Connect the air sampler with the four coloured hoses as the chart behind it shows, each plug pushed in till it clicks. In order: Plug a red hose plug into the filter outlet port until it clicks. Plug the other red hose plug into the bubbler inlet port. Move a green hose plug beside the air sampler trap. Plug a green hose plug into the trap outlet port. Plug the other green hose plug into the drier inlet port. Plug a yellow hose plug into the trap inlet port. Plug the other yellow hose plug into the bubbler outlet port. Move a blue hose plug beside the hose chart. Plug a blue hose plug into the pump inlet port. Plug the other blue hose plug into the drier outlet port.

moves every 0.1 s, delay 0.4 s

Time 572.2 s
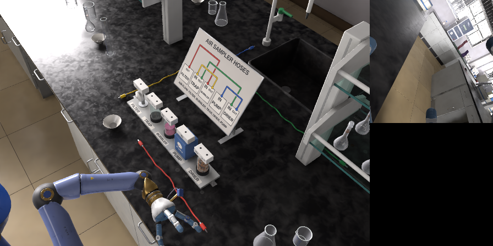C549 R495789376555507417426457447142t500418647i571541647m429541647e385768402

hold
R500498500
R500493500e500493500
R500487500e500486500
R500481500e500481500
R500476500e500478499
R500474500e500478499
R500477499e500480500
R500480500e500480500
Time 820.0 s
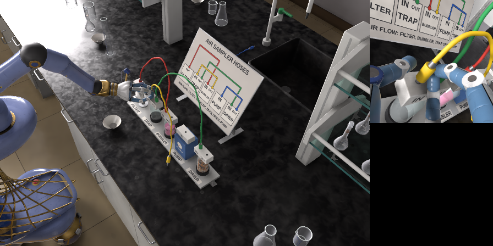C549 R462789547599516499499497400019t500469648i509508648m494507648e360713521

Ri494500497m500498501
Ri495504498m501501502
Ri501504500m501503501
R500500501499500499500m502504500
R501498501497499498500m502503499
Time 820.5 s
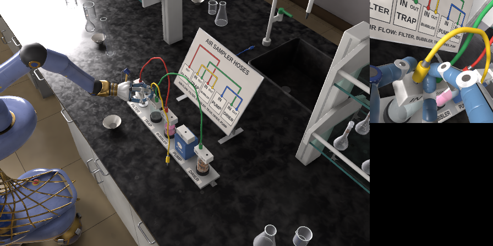C549 R462789546599516499499497400013t500471647i506500646m492501645e360713521

R501496500495499497500m502501499
R500495499495500497500i500499500m501499499
R500495500495500498500t500501500m500498500
R501495500494499498500
R501495500494499497500
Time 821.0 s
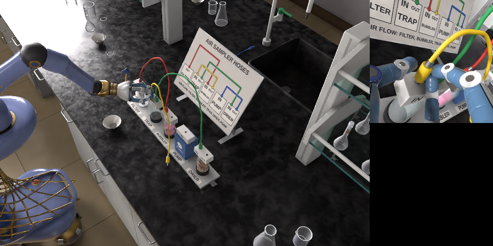C549 R462789547599515499500495400015t500471647i507505647m493506647e360713522

R501495500495499497500m501498499
R500495500495499497500m502497498
R500495499494499497500m503496498
R501496501495500498500m503496498
R501497505497500499500m502499499
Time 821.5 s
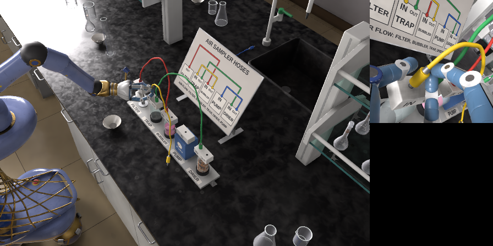C549 R462786546600510499500485401015t500472647i508504647m492505647e359713523

R500498506498500499500m500501500
hold
Rm500501500
hold
Rt500502500
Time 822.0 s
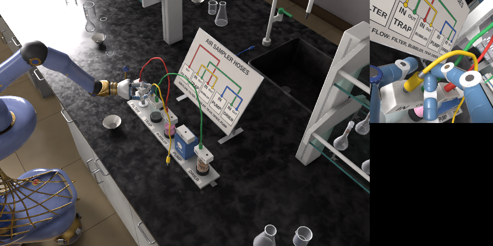C549 R462784547600506499501476403013t500472647i508504647m494502646e359713525

Rt500515500
hold
hold
Rt500506499
Rt500508498
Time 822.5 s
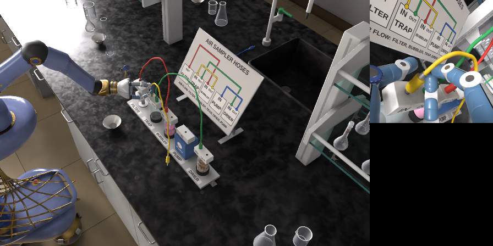C549 R462784548600505499500475403014t500472647i507505647m493504646e359713525

Rt500510497m501498500
Rt500511495
Rt500511494m501496500
Rt500510493m502494499
Rm502493498
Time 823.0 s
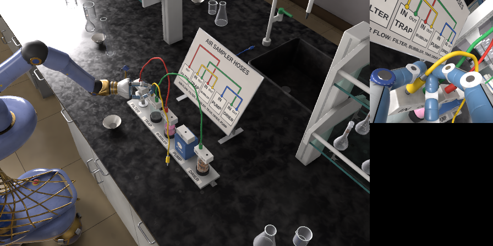C549 R462784548600505499500475403006t500484648i507506647m493505647e359713525

hold
hold
hold
R499501500
R498502500
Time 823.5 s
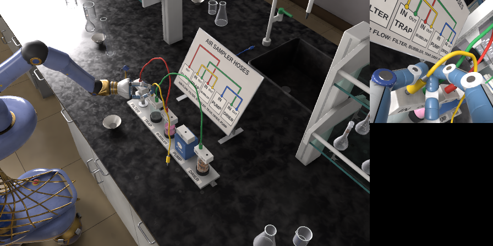C549 R462784548600505499500475403005t500487646i507507647m493505648e359713525

R498504500
R498507500t500500501m500499499
R499508500t500499502m500498498
R499509500m499497497
R500510500t500503500m498496497e505507497
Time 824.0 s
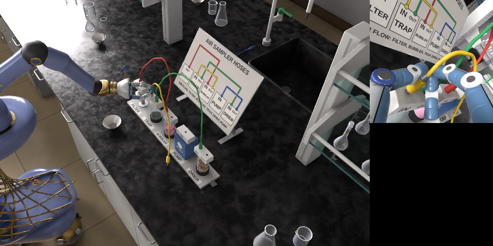C549 R462784548600505499500475403005t500487646i507507647m493505648e360714525

R500511500t500505499m496494499
R499511500t500506497m494493501
R498509501
hold
Rt500503497m497497503
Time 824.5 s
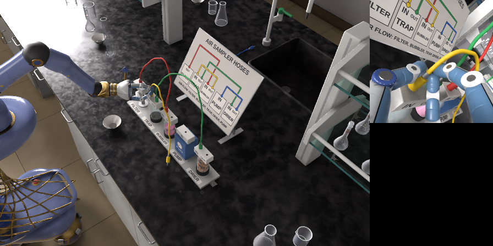C549 R462786548600504499500476403007t500484648i509506648m495506645e361716525

Rt500504496m496495503
Rt500506495m496493503
Rt500508494m493492502
Rt500509494m492491501
Rt500511495m492490499
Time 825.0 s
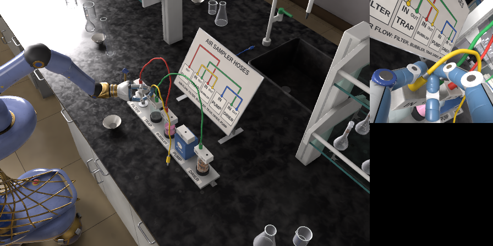C549 R462787547600503499500476403006t500485648i509507648m495505645e362717525

hold
R496505500
R496502499
R497499499
R497497499
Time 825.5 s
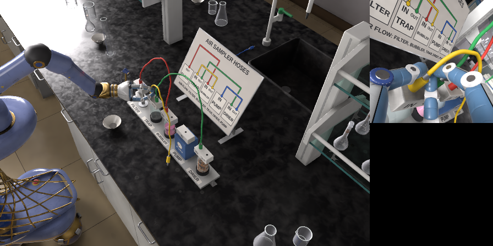C549 R462787548600503499500476403008t500485645i508506647m489505650e362717525

R497497500t500501501
hold
Rt500502502
Rt500505500m502494498
Rt500507498m503495497
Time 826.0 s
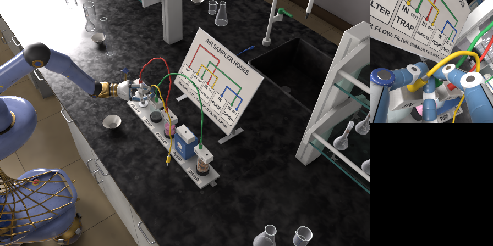C549 R462786547600505499500475403009t500486646i507506647m486504650e361715524

Rt500490499m510502496
Rt500489497m514503494
Rt500489496
Rt500486497
Rt500485500
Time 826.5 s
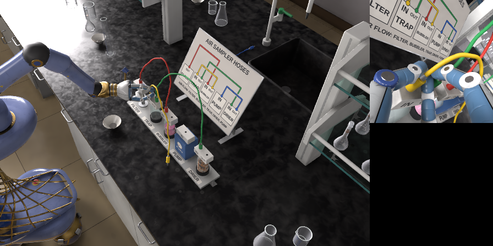C549 R462786547600505499500475403009t500485649i505505646m485502650e360715524

Rt500490502
Rt500497502
hold
hold
hold
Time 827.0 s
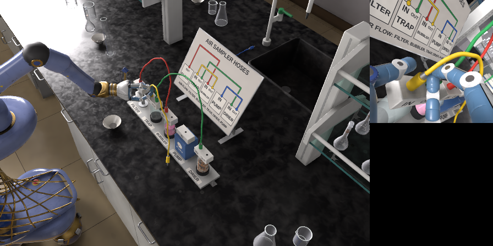C549 R461786547600505499500475403015t500470645i507505647m494506646e360715524

R488498500
R476495498500500501500
R463491494500499506500
R455486487500499512500m504500498
R454481475500499520500
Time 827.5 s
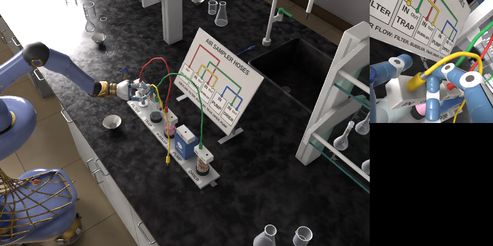C549 R461786547600505499500475403019t500464647i507505647m494506646e360715524

R458478466500499526500
R465478460500499528500
R472479459500498526500
R480483465501499519500
R487489475500500512500
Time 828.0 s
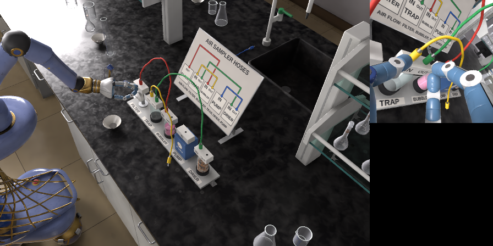C549 R442780542598522501507476403020t500464647i509504647m496506645e344697520

R495495487
R499498495
R500500498
hold
hold
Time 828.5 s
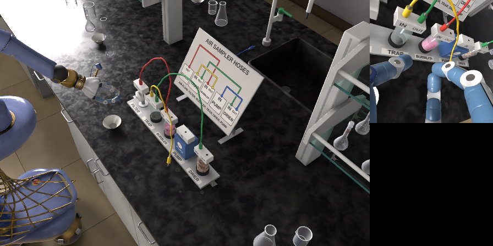C549 R428772525584554504517481403020t500464647i510504648m497506645e316681514

B499497500
B498492500
B497486500
B496480501
B495474501
B494469500
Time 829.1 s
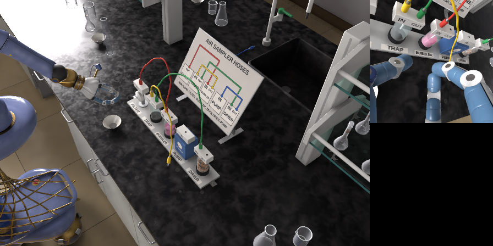C549 R427771523582557504518481403020t500464647i510504648m497506645e316681513

B493465500
B492461501
B492457501
B491454500
B490452500
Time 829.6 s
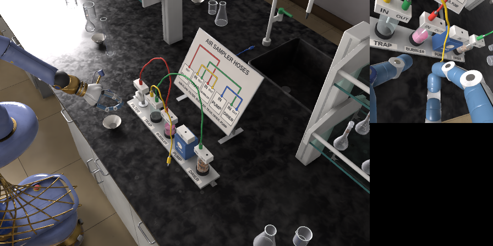C549 R431771513582557504518481403020t500464647i510504648m497506645e320681502

R499499500 B490450501
B490449501
B490450501
B491451501
B491453500
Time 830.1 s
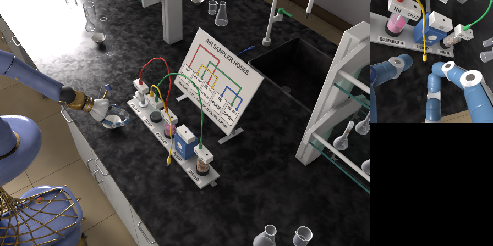C549 R441771492582557504518481404020t500464647i510504648m497506645e330681480

B491455500
B491458501
B492462501
B493466500
B494470500
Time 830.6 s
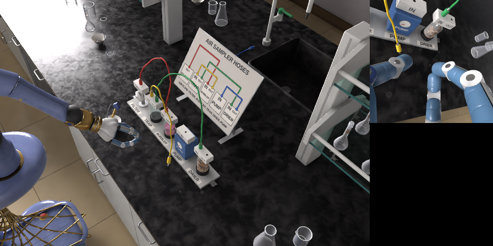C549 R453771465582557504518481404020t500464647i510504648m497506645e342681455

B495475500
B497481500
B498487500
B499493500
hold
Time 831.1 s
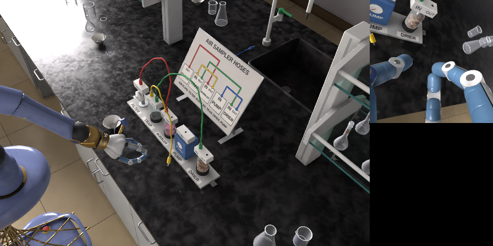C549 R462771447582557504518481404020t500464647i510504648m497506645e350681437

hold
hold
hold
hold
hold
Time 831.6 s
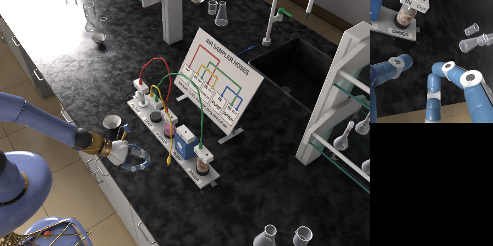C549 R464771441582557504518481404020t500464647i510504648m497506645e353681431

R505508501499497502500
R511516504499492505500
R516524511498486508500
R516529517498480510500
R515531519498476510500
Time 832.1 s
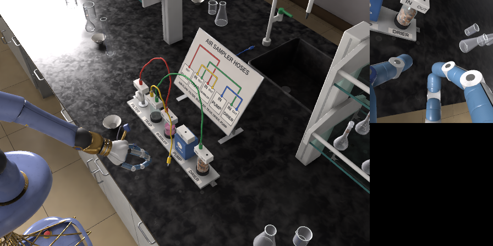C549 R464772441582557505519481404020t500464647i510504648m497506645e353681431

R516529518499474509500
R515527518500473508500
R515526518501472508500
R514526519502472507500
R514528519503472506500
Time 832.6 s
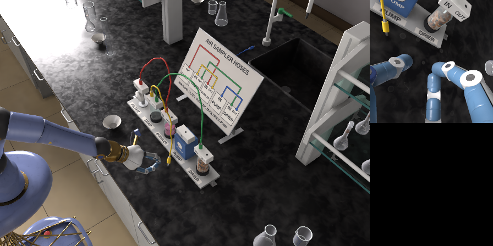C549 R472786449566570526552482416020t500464647i510504648m497506645e368690416

R514530521504472505500
R514532524505473504500
R513534526506476503500
R511534527505480503500
R507527522503489501500
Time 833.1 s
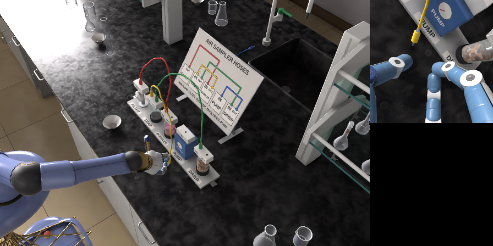C549 R479801460535576555588493454020t500464647i510504648m497506645e388721391

R504518516501496500500
R501508508
R501503503
R500500500
hold
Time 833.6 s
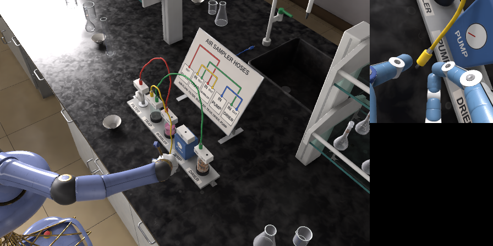C549 R484817473509572569599500486020t500464647i510504648m497506645e405752400

hold
hold
R501499499
hold
hold
R500500500
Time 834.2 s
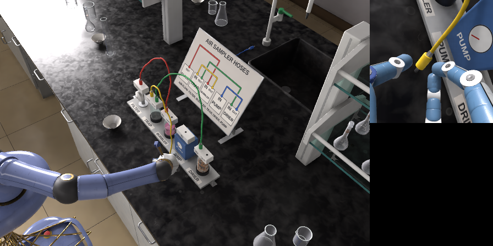C549 R484819474509572569599500486020t500464647i510504648m497506645e406753402

hold
hold
Rm498498501
Rm497498502
Rm497498502
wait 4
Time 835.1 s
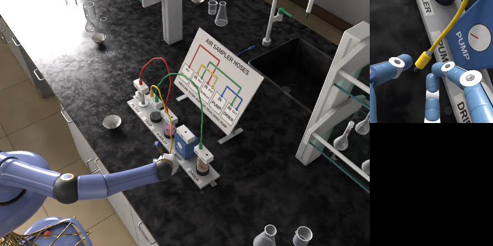C549 R485818474509572569599500486020t500464647i508504647m494505647e406753402

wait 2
R501504502499503502500
R502509504498506504500
R503512506498506504500
R503513507498505504500
R502511508
R501509508
hold
R500501501
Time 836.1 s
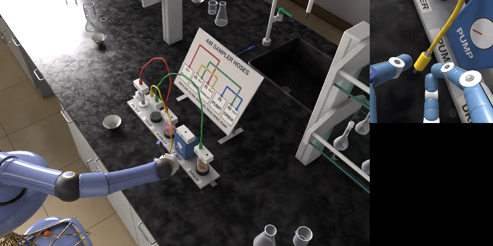C549 R485822476510574567598504480019t500464647i508504647m493504647e407754404

hold
hold
Rt500510500
Rt500516502
Rt500516501
